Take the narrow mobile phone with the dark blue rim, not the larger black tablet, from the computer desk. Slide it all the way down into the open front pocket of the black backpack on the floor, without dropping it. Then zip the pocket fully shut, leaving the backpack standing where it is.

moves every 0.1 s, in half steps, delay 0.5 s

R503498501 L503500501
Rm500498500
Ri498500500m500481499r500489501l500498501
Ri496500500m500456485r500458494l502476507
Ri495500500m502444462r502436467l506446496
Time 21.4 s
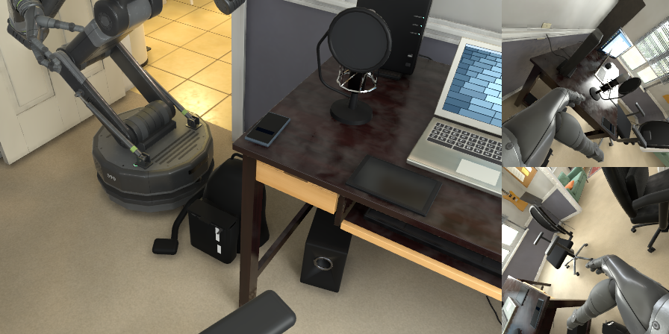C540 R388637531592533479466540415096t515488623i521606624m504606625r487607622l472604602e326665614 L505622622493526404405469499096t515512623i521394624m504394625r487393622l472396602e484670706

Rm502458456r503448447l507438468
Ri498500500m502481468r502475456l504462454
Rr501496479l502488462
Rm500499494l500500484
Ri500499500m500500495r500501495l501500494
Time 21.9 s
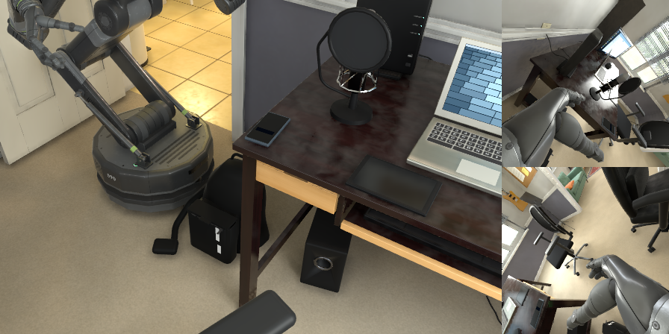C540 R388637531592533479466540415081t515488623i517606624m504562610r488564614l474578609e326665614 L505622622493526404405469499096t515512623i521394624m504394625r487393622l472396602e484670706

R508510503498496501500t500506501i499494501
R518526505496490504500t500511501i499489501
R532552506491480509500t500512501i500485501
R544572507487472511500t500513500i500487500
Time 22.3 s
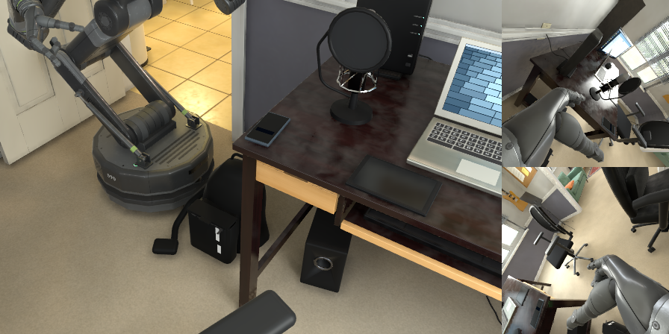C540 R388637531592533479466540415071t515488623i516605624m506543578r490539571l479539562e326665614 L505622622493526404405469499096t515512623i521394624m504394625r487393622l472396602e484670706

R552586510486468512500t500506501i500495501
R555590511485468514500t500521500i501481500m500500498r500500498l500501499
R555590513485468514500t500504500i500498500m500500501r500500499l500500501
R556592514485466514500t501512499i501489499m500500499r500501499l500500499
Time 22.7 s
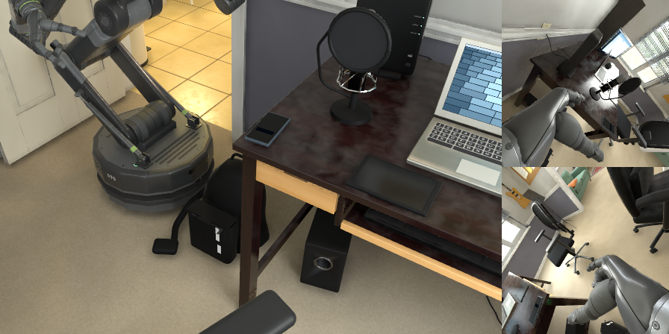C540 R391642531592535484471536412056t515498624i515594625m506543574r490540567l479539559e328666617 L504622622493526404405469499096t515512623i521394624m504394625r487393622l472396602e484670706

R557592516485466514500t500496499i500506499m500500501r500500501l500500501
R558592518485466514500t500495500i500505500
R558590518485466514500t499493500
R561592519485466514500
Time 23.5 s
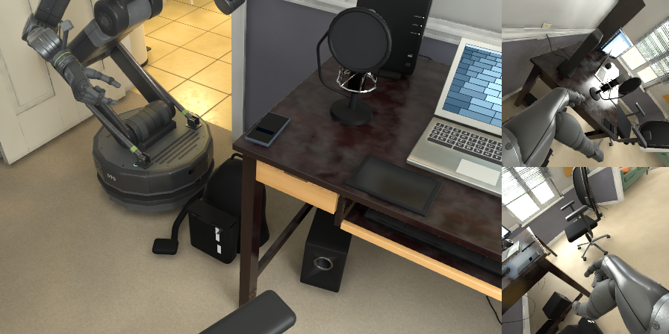C540 R412680538584552517511515402039t515509625i515584626m506543574r490540566l479539560e332670621 L505622622493526404405469499096t515512623i521394624m504394625r487393622l472396602e484670706

R562592521485466514500e538516463
R562590521485468514500
R563588520484468512500
R563588518484468512500
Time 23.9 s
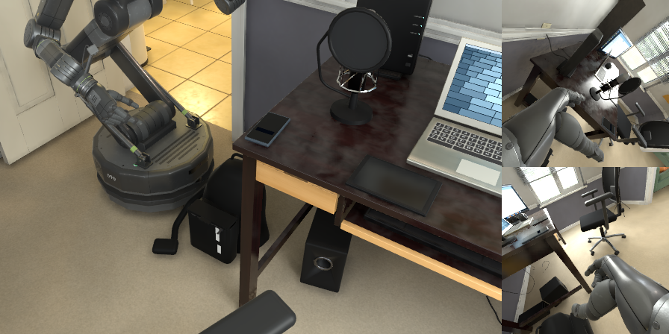C540 R424699542573561529532507406041t515508624i515585626m506543574r490540566l479539560e336672615 L505622622493526404405469499096t515512623i521394624m504394625r487393622l472396602e484670706

R564588517485466514500
R565590519485466514500
R566588516485466514500
R566586516485468514500
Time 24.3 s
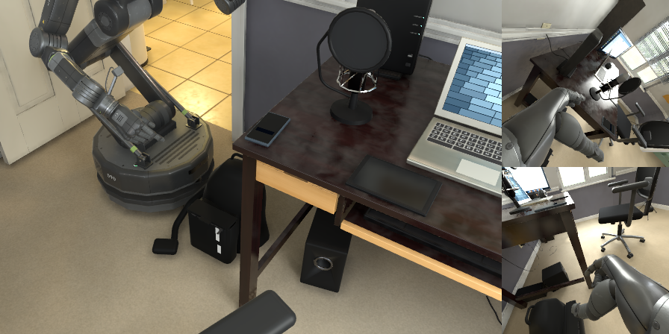C540 R436718546559571538553502415041t515508624i515585626m506543574r490540566l479539560e344675607 L505622622493526404405469499096t515512623i521394624m504394625r487393622l472396602e483670706

R565586515484470512500
R560590513486472512500
R542580508489480510500
R521566503494490505500
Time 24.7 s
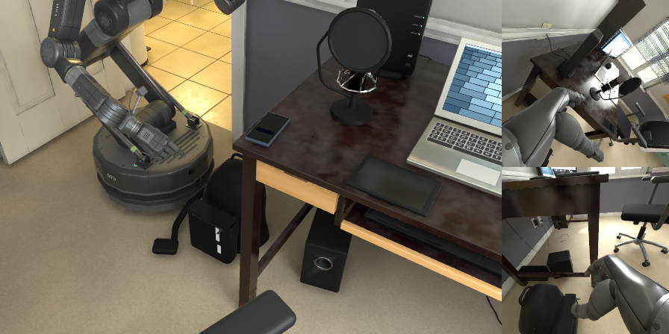C540 R448737550543579543571500430041t515508624i515585626m506543574r490540566l479539560e357678598 L505622621493526404405469499096t515512623i521394624m504394625r487393622l472396602e483670706

R504542503
R498518501
hold
hold
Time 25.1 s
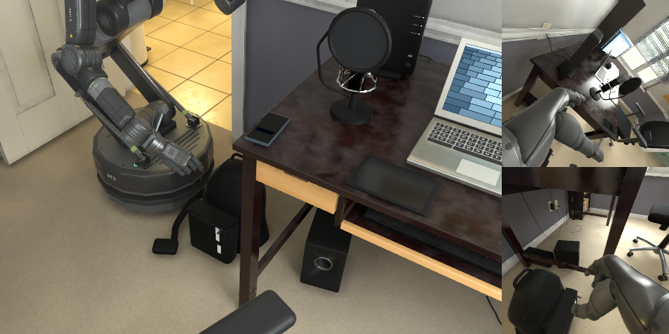C540 R459755552528586543584500445041t515508624i515585626m506543574r490540566l479539560e376678591 L505622621493526404405469499096t515512623i521394624m504394625r487393622l472396602e483670706

hold
hold
hold
R499496503
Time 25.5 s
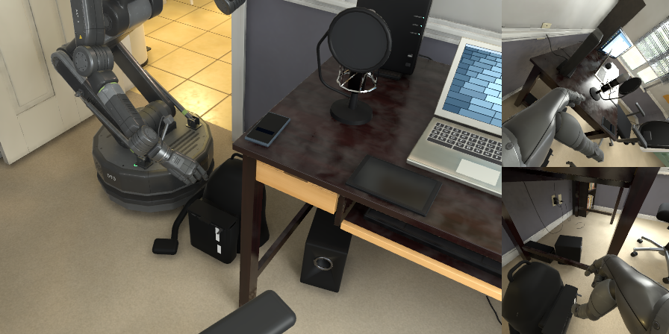C540 R460760552527587542584500446041t515508624i515585626m506543574r490540566l479539560e381678591 L505622621493526404405469499096t515512623i521394624m504394625r487393622l472396602e483670706

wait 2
R500496500
R500500500 L501502502e509500504
R498512501e501516502 L501512502e525500519
R497526504e500528504 L501524502e537506526
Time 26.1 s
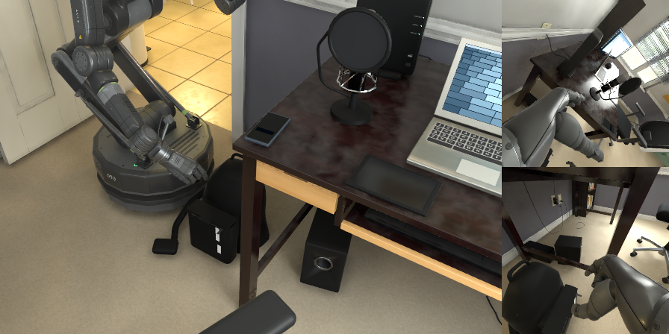C540 R460760552527587542584500446041t515508624i515585626m506543574r490540566l479539560e381678591 L505622621492526404405469499096t515512623i521394624m504394625r487393622l472396602e483670706

R497536504e498542505 L503536501501500502500e544516525
R496546502501500502500e499550503 L503546501e543526523
R496556502e504554500 L500556500e537534526
R499554503e502554499 L504564498501500502500e525542519
R501546502e496554500 L507568496503500505500e513552509
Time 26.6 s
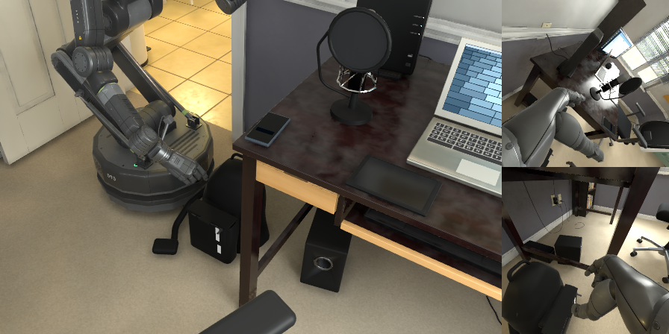C540 R459762552527587542584500446041t515508624i515585626m506543574r490540566l479539560e381681591 L505624621493526404405469499096t515512623i521394624m504394625r487393622l472396602e487671709

R500542500e493554499 L509574496504500507500e505558502
R498544501e493554499 L511580495505500506500e503564501
R496544502e491556500 L511580495505500506500e502564499
R498544501500500500500e491556500 L511582495504500509500e502566499
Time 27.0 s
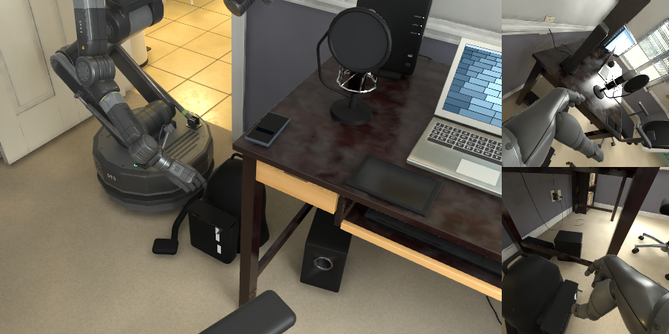C540 R459773553526587543584502446041t515508624i515585626m506543574r490540566l479539560e381691592 L505634621492527404405468498096t515512623i521394624m504394625r487393622l472396602e494677714

R498544501e493556499 L511586495504500509500e500568500
R498542501e490556498 L511586495504500509500e500568500
R498542501500500500500e490556498 L511588495506500508500e500568500
R501538502e490554498 L509582496506500508500e503566496
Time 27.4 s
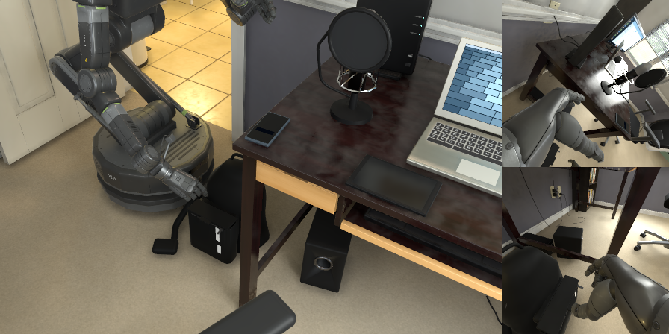C540 R459782553526587543584501446041t515508624i515585626m506543574r490540566l479539560e380702592 L508650620491529405407464497096t515512623i521394624m504394625r487393622l472396602e495690714

R501540502e490554498 L509586496506500508500e500568500
R500540500500500500500e489554496 L507590496504500509500e500570500
R500542500e488556495 L507596496504500509500e499572503
R500542500e488556495 L507602496507500510500e497576504
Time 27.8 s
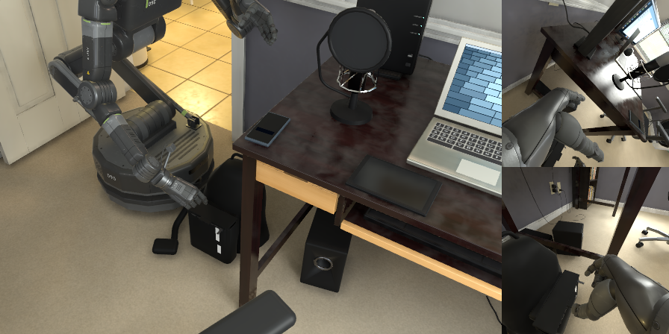C540 R458791553526587543584502446041t515508624i515585626m506543574r490540566l479539560e378713592 L510668618489532406409458496096t515512623i521394624m504394625r487393622l472396602e495703714

R501540502e488556495 L507602496507500510500e496574502
R502538499499500498500e487554493 L507602496508500512500e495574503
R504534498e487552491 L505594497505500511500e499572498
R504522498499500498500e481550489 L502574499504500509500e509570487
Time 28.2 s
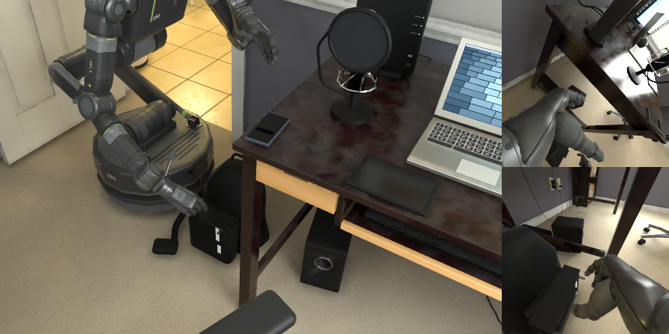C540 R458800553525587543584502446041t515508624i515585626m506543574r490540566l479539560e375724591 L512686617487535407412453494096t515512623i521394624m504394625r487393622l472396602e495717714

R504510498499500498500e484534490 L500546500e511552486
R504498498e491514491 Le504524491
R504492498499500498500
hold
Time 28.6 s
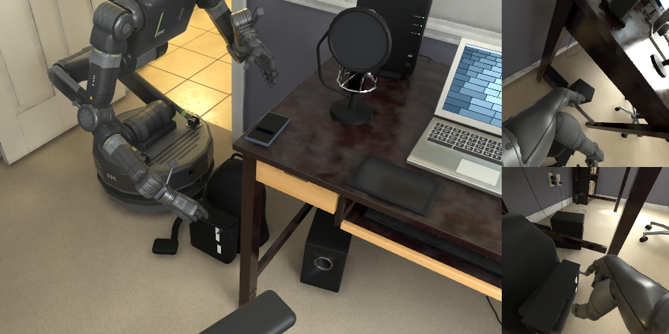C540 R459808553526587543584502446041t515508624i515585626m506543574r490540566l479539560e373734590 L513707616485539409416447492096t515512623i521394624m504394625r487393622l472396602e494732714

hold
hold
R501502502t500501500
R503510505
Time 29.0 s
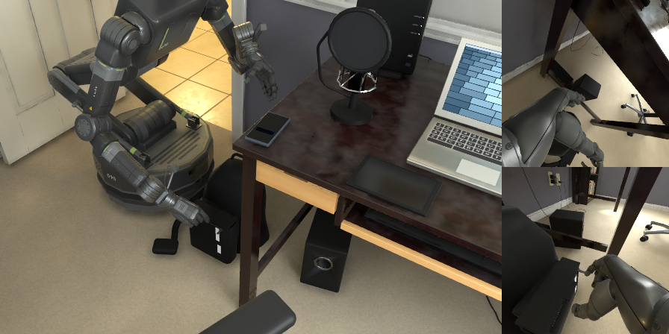C540 R460810552526587542584501446041t515508624i515585626m506543574r490540566l479539560e370739588 L513715616484539410417445491096t515512623i521394624m504394625r487393622l472396602e496738712

R504522509
R509538513
R511548517499500498500
R512546519
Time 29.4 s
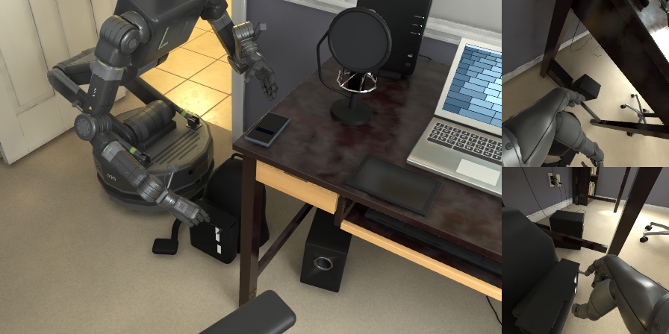C540 R460810552526587542584500446041t515508624i515585626m506543574r490540566l479539560e370739588 L513715616483539410417444491096t515512623i521394624m504394625r487393622l472396602e495738713

R511536517
R509524513
R505516511
hold
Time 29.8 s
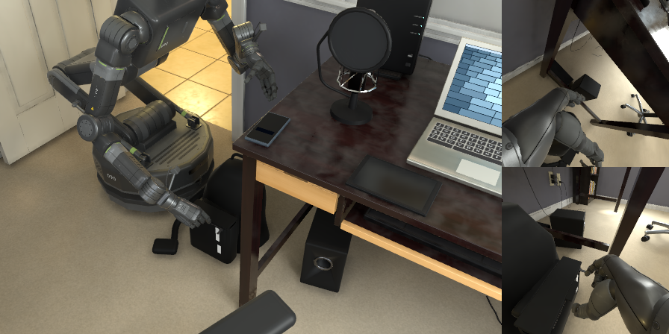C540 R461816554527587542584500446040t515509624i515585626m506543574r490540566l479539560e375741589 L513715616483539410417444491096t515512623i521394624m504394625r487393622l472396602e495738713

hold
R500498500
hold
hold
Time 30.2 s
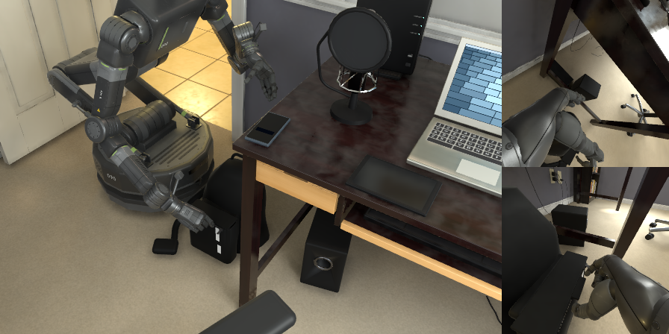C540 R463823557527587542584500446040t515509624i515585626m506543574r490540566l479539560e379742591 L513716616483539410417444491096t515512623i521394624m504394625r487393622l472396602e495738713

Rt500505500i500496500
hold
Ri500496500
Rt500504500i500496500
Ri500495500
Rt500503500
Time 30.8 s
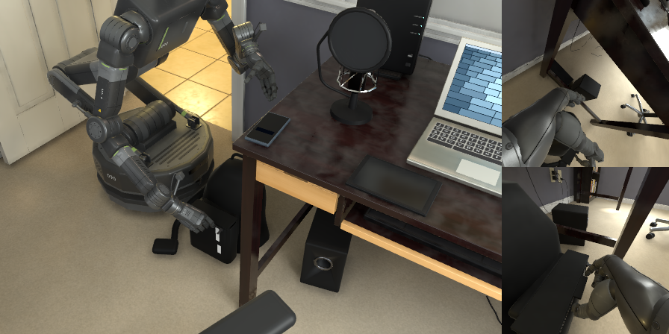C540 R464824558527587542584500446039t515510624i515584626m506543574r490540566l479539560e379742591 L513716616483539410417444491096t515512623i521394624m504394625r487393622l472396602e495738713

Rt500504500i499500500
Rt500499500
Rt500503499i500495499r500500499
Rt501508499i501490499m500500497r500500497l500500498
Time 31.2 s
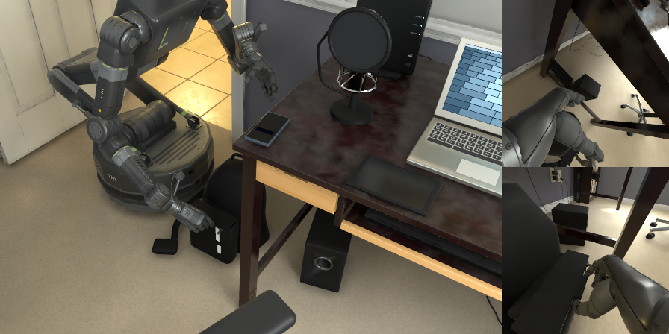C540 R464824558527587542584500446031t515515624i515579626m506543574r490540566l479539560e379742591 L513716616483539410417444491096t515512623i521394624m504394625r487393622l472396602e495738713

Rt501511498i502487498l501500497
Rm500500497r500500497
Rt501511499i501487498m500500497r500500497l501501497
Rm500500497r500500497
R500492500m500500497r500500497l500500498
R498480501m500500497r500500497l500500498
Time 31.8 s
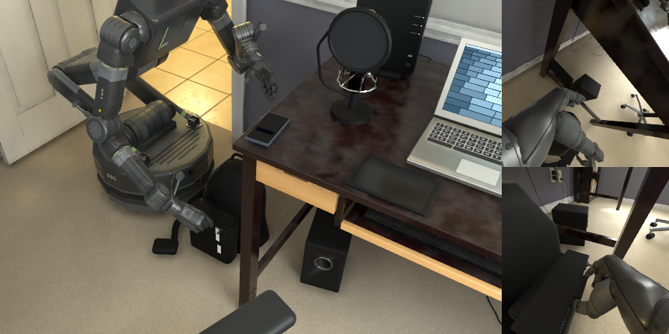C540 R464824558527587542584500446028t515517624i515577625m506543573r490540565l478539559e379742591 L513716616483539410417444491096t515512623i521394624m504394625r487393622l472396602e495738713

R500468504
R501458506m501500497r500501497l500501498
R506450513
R512446519
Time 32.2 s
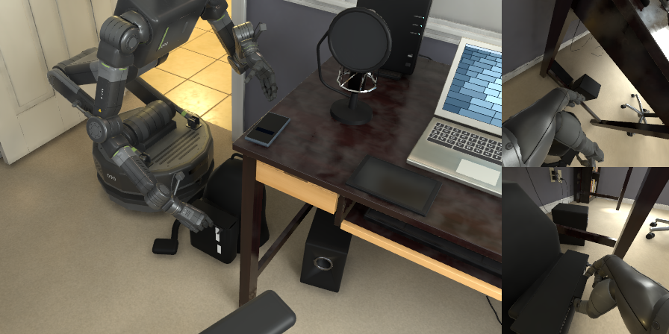C540 R464824558527587542584500446027t515518624i515576625m506543569r490540561l479540555e379742591 L513716616483539410417444491096t515512623i521394624m504394625r487393622l472396602e495738713

R516446528502500499500m500501498r500501499l500501498
R520450535t501512498i502488498
R524456539t500508499i501493499r499501499
R528462544t500504500i500496500m500501499r499502499
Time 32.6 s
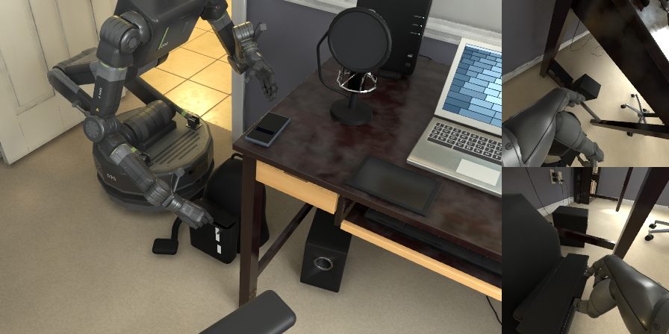C540 R464817558527587542584500446027t515518624i515576625m506543565r490540558l478541553e374741591 L513716616483539410417444491096t515512623i521394624m504394625r487393622l472396602e495738713

R529470546t500500501i500500501m500501500
R529480546i499501501m500500502r500501501l501499501
R524488539t500500501i500500501m500499503r500500502l501499502
R517494530t500501500i500499500r500499503
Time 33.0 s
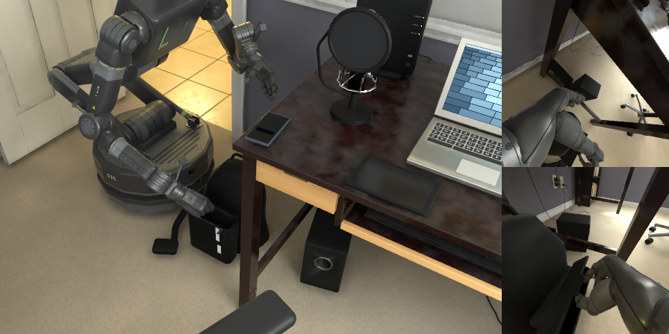C540 R467807564527587542584500446011t516528623i516564623m507544563r490541557l478542551e372741595 L513716616483539410417444491096t515512623i521394624m504394625r487393622l472396602e495738713

R512498521t500503500i500497500m500500502l500500502
R510498515
R508500516t501504499i500496499e503502501
Rt501505499i501495499m500500499r500500499e501500497
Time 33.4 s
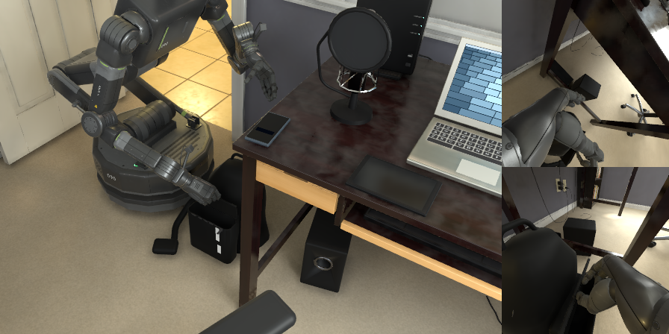C540 R473802573527586542584500446009t515530624i516563624m507545564r490543557l478541551e374742601 L513716616483539410417444491096t515512623i521394624m504394625r487393622l472396602e495738713

Rt502506499i501493499r500501498l500500499
Rt501506499i501493499m500500498l500500498
R502502513t501505499i501491498m500501498r500501498l500501498 L498500501
Rt501504499
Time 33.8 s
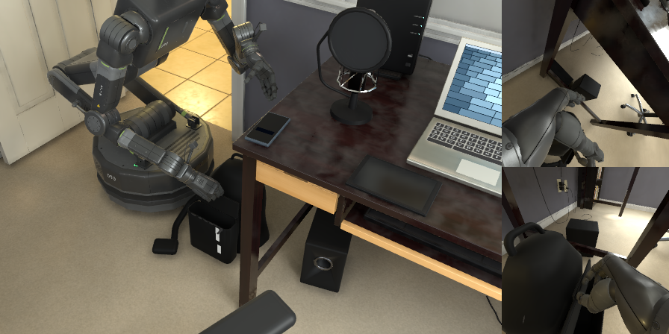C540 R475802575527587541584500446006t514532624i515561624m507544566r490542559l478541553e374743603 L513716616483539410417444491096t515512623i521394624m504394625r487393622l472396602e495738713

Rt500493502i500502501m500500502r500499501l501500501 L500498500
R500500513t500472504i499523503m499499505r500498505l501498504
R499498512t500459502i498538501m499500507r500498508l501498506
R502496508t500464500i499540500m500500504l500499503
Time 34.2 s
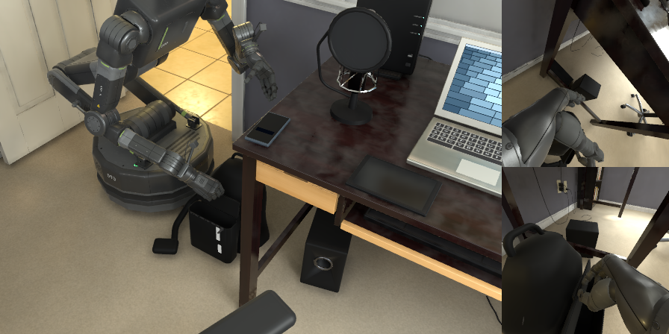C540 R475802575528587541584499445000t515538623i516560625m507544564r490543557l478541552e374742602 L513716616484539410417444491096t515512623i521394624m504394625r487393622l472396602e495738713

R500486500i502531496m500500502r500499504l500500502
R496470488498500501500t500492499i502513497m500499505r500500502l500500502
R496444482493500504500i501500500 L498498501
R500418478489500505500i500494502r500500501 L499498503
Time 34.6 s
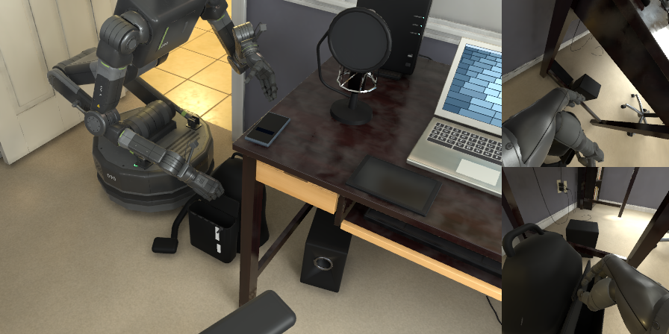C540 R475802575527587541584500446016t515524626i515566626m506544567r490541560l479540554e374742602 L513716616483539410417444491096t515512623i521394624m504394625r487393622l472396602e495738713

R508398476485498510500l500500501
R517390476479498512500t500501500
R522386478476498514500 L498498501
R523384479476498514500l501499501
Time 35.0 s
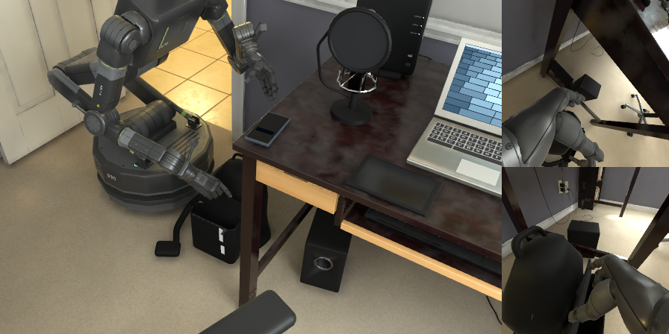C540 R475798575527587542584500446063t515496625i515604624m506544572r490540565l478540558e373742602 L514716616483539410417444491096t515512623i521394624m504394625r487393622l472396602e495738713

R522384478476498514500e564510457
R521386479478498513500
R522384480478498513500
R522384480476498514500
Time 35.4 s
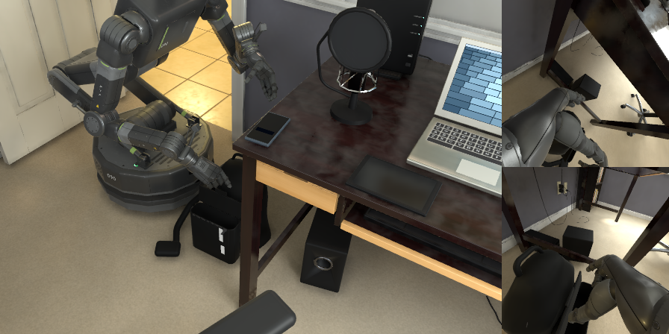C540 R477778570520593531585499447060t515496625i515598626m506544575r490540566l478540559e377743599 L514716616483539410417444491096t515512623i521394624m504394625r487393622l472396602e495738713

R522386480476498514500
R522384478476498514500
R522384478476498514500
R522390482476498514500e606442416
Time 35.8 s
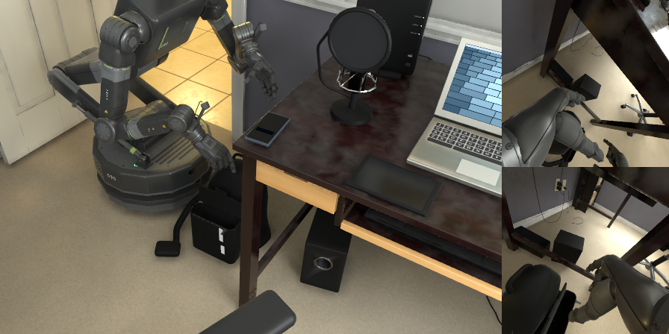C540 R481756565511598515585499448059t515496624i515598626m506544575r490540566l479539560e390744588 L513716616483539410417444491096t515512623i521394624m504394625r487393622l472396602e495738713

R520406486479498512500e559408372
R514424488483498511500e518378348
R508436485487500509500e501364359
R509434487488500508500e508360386
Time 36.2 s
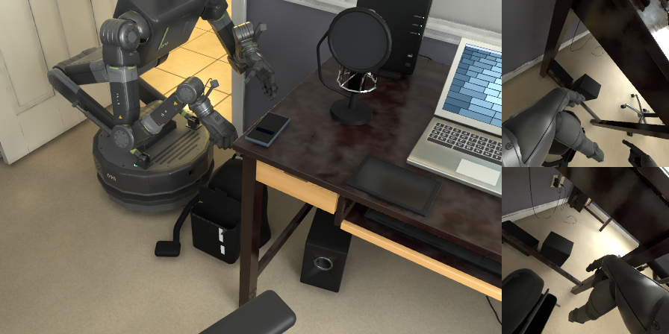C540 R485733560502600499586498449059t515496624i515598626m506544575r490540566l479539560e411738573 L513716616484539410417444491096t515512623i521394624m504394625r487393622l472396602e495738713

R515422486485498510500e521346407
R519406484481498512500e530332425
R520396481479498512500e531330449
R521392479478498513500e530338470
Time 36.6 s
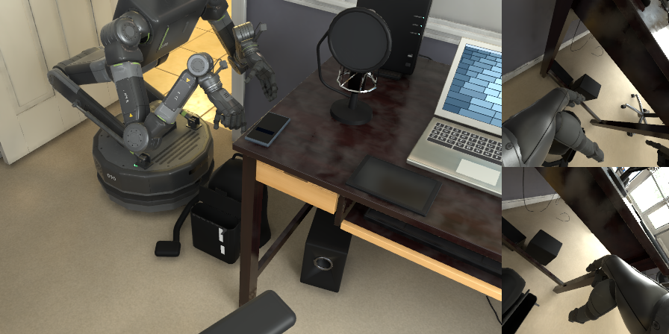C540 R489715556493599484587498450059t515496624i515598626m506544575r490540566l479539560e419717547 L513716616483539410417444491096t515512623i521394624m504394625r487393622l472396602e495738713

R528390475476498514500e530354489
R536398473478498513500e531374505
R548412467479498511500e529386514
R560428459480498510500e525396519
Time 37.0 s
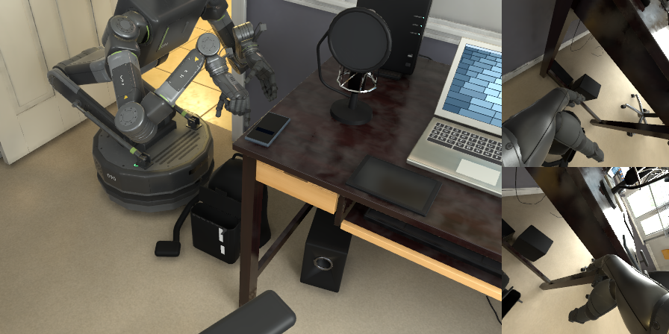C540 R492700552486595472587499451059t515496624i515598626m506544575r490540566l479539560e424685532 L513716616484539410417444491096t515512623i521394624m504394625r487393622l472396602e495738713

R571454454484498508500e529426523
R578476450487498504500e537464524
R581494451490498503500e546490526
R579502452492498502500e548502525
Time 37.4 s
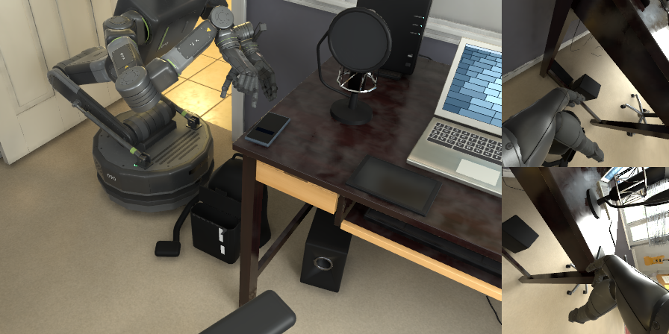C540 R498679546477588458588500452059t515496624i515598626m506544575r490540566l479539560e430658532 L513716616483539410417444491096t515512623i521394624m504394625r487393622l472396602e495738713

R565504464494498501500e540502522
R547504472e530508516
R527500487497498499500e519506511
R511502495
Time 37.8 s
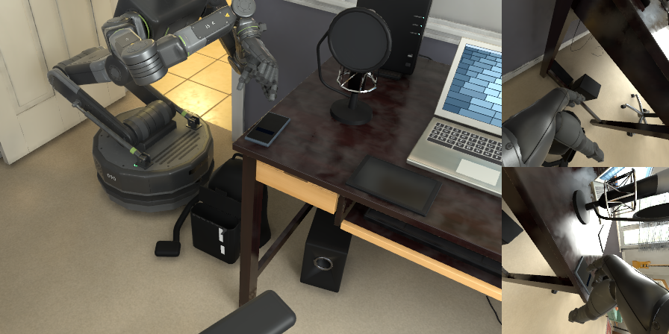C540 R512671536472581449588500452059t515496624i515598626m506544575r490540566l479539560e437648537 L513716616484539410417444491096t515512623i521394624m504394625r487393622l472396602e495738713

hold
hold
hold
R501498502
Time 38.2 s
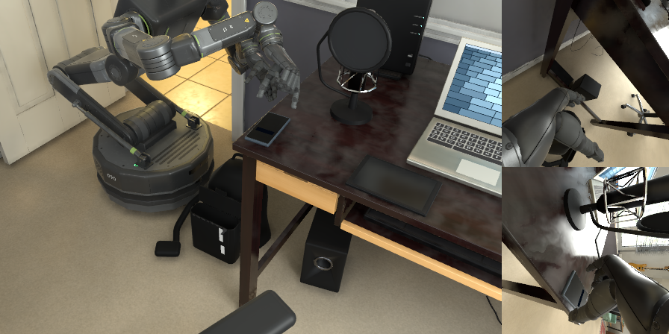C540 R524672528471579446588500453059t515496624i515598626m506544575r490540566l479539560e443648540 L514716616483539410417444491096t515512623i521394624m504394625r487393622l472396602e495738713

hold
hold
R496510497
R492524493
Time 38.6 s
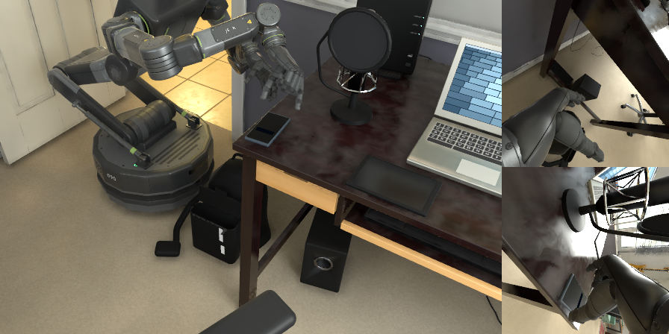C540 R524672528471579446588500453059t515496624i515598626m506544575r490540566l479539560e443648540 L513716616483539410417444491096t515512623i521394624m504394625r487393622l472396602e495738713

R489540487
R491544487
R493538490
R495524494
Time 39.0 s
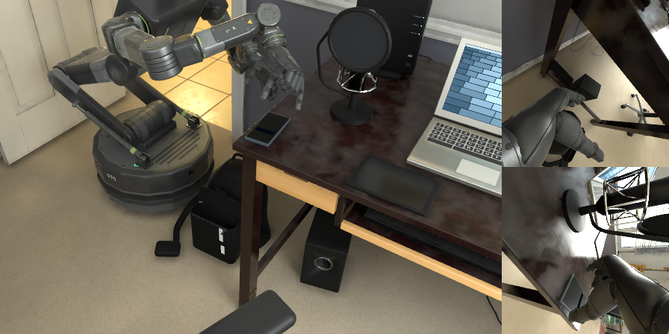C540 R525673528472579446588500453059t515496624i515598626m506544575r490540566l479539560e444648540 L513716616483539410417444491096t515512623i521394624m504394625r487393622l472396602e495738713

hold
hold
hold
Rt500502500i500499500
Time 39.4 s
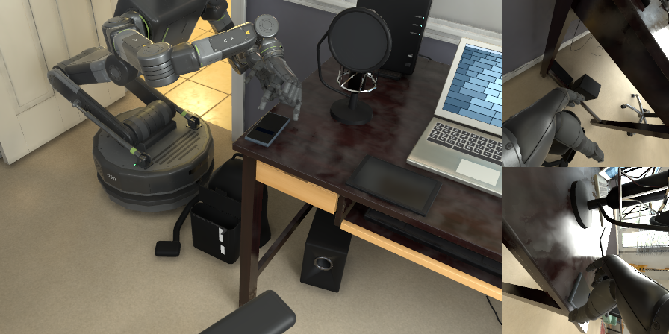C540 R523681525471579446588500453059t515496624i515598626m506544575r490540566l479539560e441653538 L513716616483539410417444491096t515512623i521394624m504394625r487393622l472396602e495738713

Rt500505500i500496500
hold
Rt500504500
Rt500504500i501496500
Rt500504500i501496500
Rt500504500i501495500
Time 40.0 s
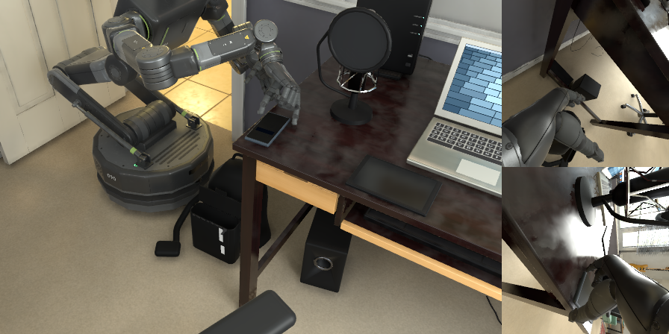C540 R523683525472579446588500453058t515498625i515598626m506544575r490540566l479539560e441654537 L513716616483539410417444491096t515512623i521394624m504394625r487393622l472396602e495738713

Rt500504500i501495500
Rt500504500i501494500
Rt500504500i500494500
Rt500504500i500493500
Rt500499500i500498501
Rt501504500i501494501m500500499r500500499l500500499
Rt501509500i502490501m500500497r500500497l500500498
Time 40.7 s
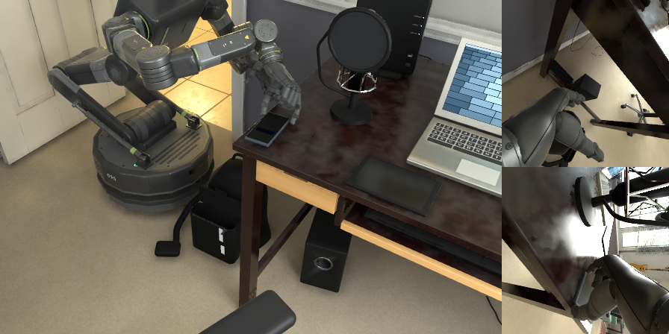C540 R523682525472579446588500453046t515506624i515590625m506544575r490540566l479539560e441654537 L513716616483539410417444491096t515512623i521394624m504394625r487393622l472396602e495738713

Rt501513500i502487500l501500497
Rm500500497r500500497
Rt500511500m500500497r500500497l501501497
R495500503500494500500i501487500m500500497r500500497
R491500504500488500500m500500497r500500497l500500498
R487500506500480500500m500500497r500500497l500500498
R484500508500474500500
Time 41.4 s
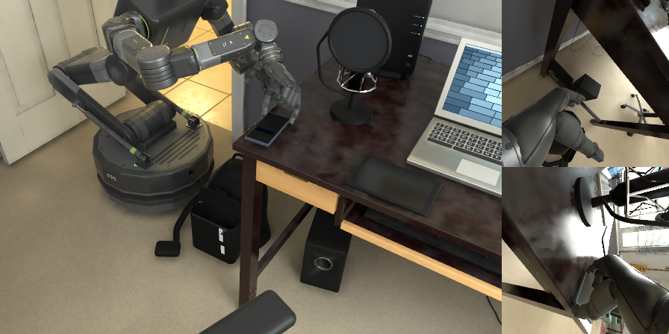C540 R523682525472579446588500453043t515508625i514588625m506544572r490540563l479539557e441654537 L513716616483539410417444491096t515512623i521394624m504394625r487393622l472396602e495738713

R482500509500470500500i502487500m500500497r500501497l500501498e458504478
R482500509501468502500e456502479
R482500509501468502500m500500497l500501498
R482500509500468500500
